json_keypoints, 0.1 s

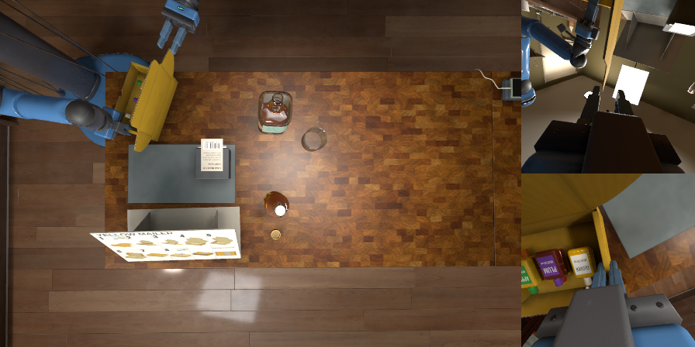R 509 -104 65, 20 2 -98, 12 -99 0, 9. L 592 181 259, 3 -100 0, 100 3 -5, 30. Base. Camera 1003 -57 1175, 0 2 -100, 90 44 1
{"right": {"points": [485.2, -106.4, 182.1, 507.1, -89.5, 64.5, 510.5, -118.4, 64.5]}, "left": {"points": [587.7, 300.7, 258.4, 616.8, 181.6, 257.4, 566.7, 179.9, 259.8]}, "base": [0.0, 0.0, 0.000]}

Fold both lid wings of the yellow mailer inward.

{"right": {"points": [474.6, -100.6, 181.8, 497.8, -86.0, 64.2, 498.9, -114.0, 64.2]}, "left": {"points": [587.9, 300.8, 258.4, 616.9, 181.7, 257.3, 566.9, 180.0, 259.8]}, "base": [0.0, 0.1, 0.000]}
